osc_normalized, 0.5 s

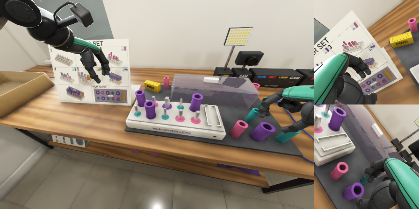R 471 -265 103, 0 0 -100, 91 42 0, 41, tips 15 19 124, 24 75 126, 6 75 125, -10 41 66, -22 39 60. L 536 292 187, 1 0 -100, -100 -7 -1, 40, tips 15 -19 125, 23 -74 125, 6 -74 125, -10 -40 66, -21 -40 59. Base. Camera 229 18 360, 71 17 -68, 18 -98 -6

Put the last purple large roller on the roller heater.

[0.003, 0.008, -0.169, 0.000, 0.000, 0.000, 0.14, 0.000, 0.000, 0.000, 0.000, 0.000, 0.000, 0.000, 0.000, 0.000, 0.000, 0.000, 0.000, 0.000, 0.000, 0.000, 0.000, 0.000, 0.000, 0.000, 0.000, 0.000, 0.17, 0.000, 0.000, 0.000, 0.000, 0.000, 0.000, 0.000, 0.000, 0.000, 0.000, 0.000, 0.000, 0.000, 0.000, 0.000, 0.000, 0.000, 0.000]
